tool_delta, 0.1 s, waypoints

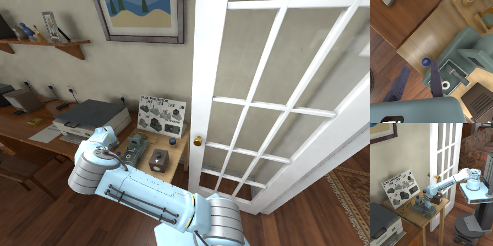R -441 616 521, -18 90 40, 75 -14 65, 45. Head -25 39. Camera 751, 0 63 77, 100 0 0

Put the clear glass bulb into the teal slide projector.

R504499506513487466500 E497501
